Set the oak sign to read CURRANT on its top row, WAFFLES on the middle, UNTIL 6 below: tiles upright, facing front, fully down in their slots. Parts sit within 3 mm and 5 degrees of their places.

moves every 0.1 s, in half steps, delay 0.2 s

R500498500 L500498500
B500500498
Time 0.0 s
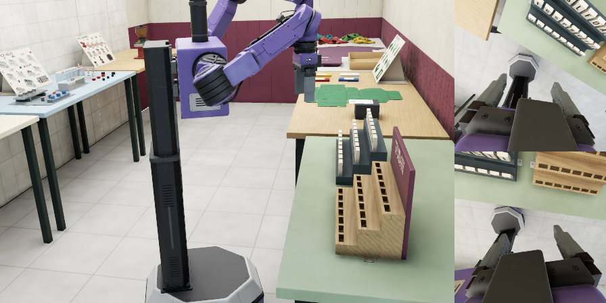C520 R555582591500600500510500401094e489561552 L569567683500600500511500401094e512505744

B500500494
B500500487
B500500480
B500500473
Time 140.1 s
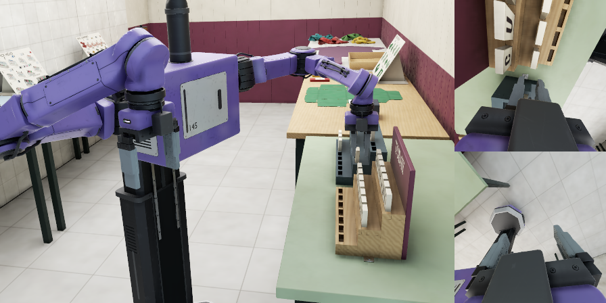C520 R462582451500600500441500420094e387561466 L598628588501600499403501523026e566566664

L532496637
L532496637
L532496637502500500500e436508547
L532498637
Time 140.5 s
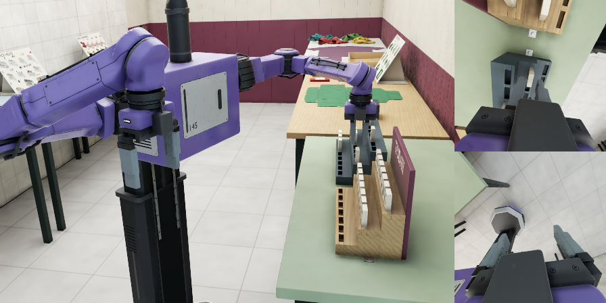C520 R462582451500600500440500420094e387561466 L603626611501600499403501523026e553568677

L532498637
L530498636502500500500
L530496636
L530498636
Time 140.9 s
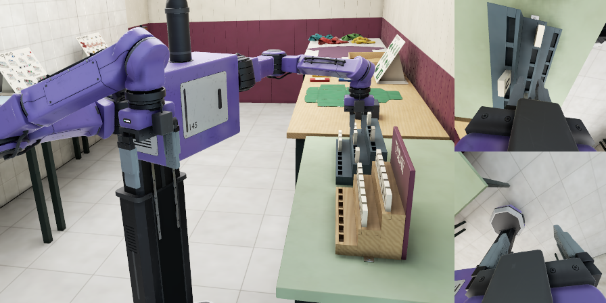C520 R462582451500600500440500420094e387561466 L609626637500600499403500523026e540570685

L533500635
L533506635
L532514630
L528522620
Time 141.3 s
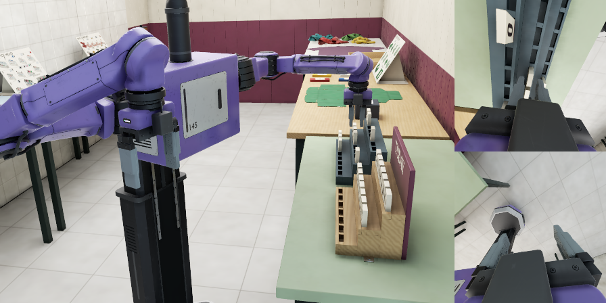C520 R462582451500600500440500420094e387561466 L615626660500600499403500523026e535572687

L521534592
L515544560
L508544530
L504536511
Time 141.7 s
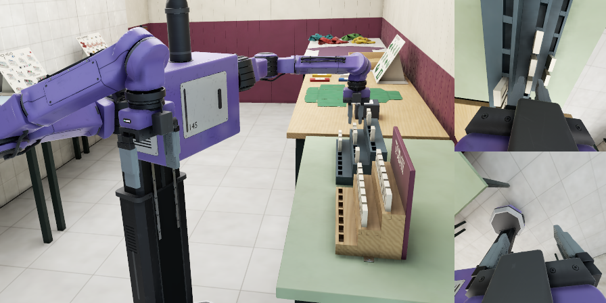C520 R462582451500600500440500420094e387561466 L618632677500600499403500523026e535573687

L502520502
hold
hold
hold
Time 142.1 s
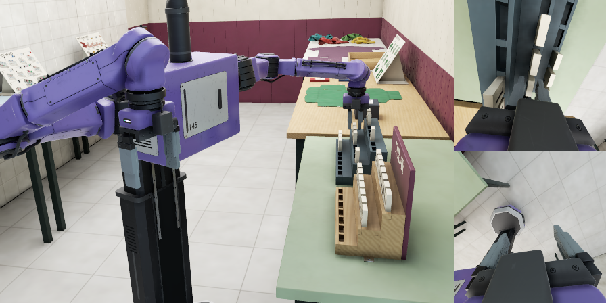C520 R462582451500600500440500420094e387561466 L619637678500600500403500523026e536573687

L500498500500500500474
hold
hold
hold
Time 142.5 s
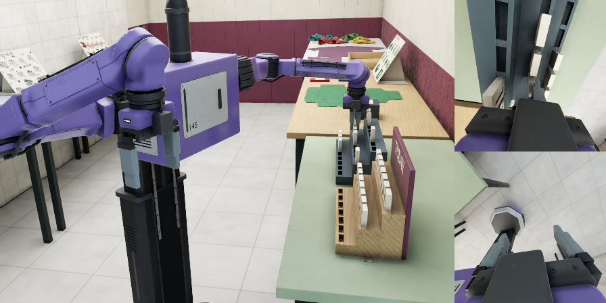C520 R462582451500600500441500420094e387561466 L619637678500600500403500523011e536573687

L500494500
L500474500
L500448500
L499416496
L494392487
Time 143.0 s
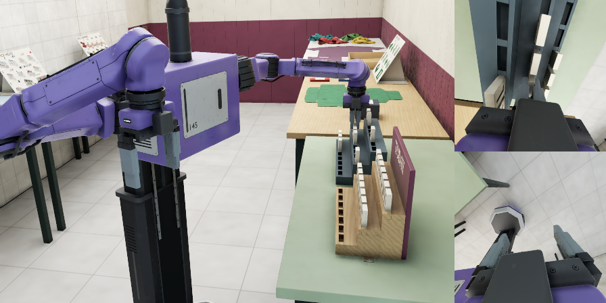C520 R462582451500600500441500420094e387561466 L619635678500600500403500523011e536573687

L488384465
L479392439
L471428409
L461466384
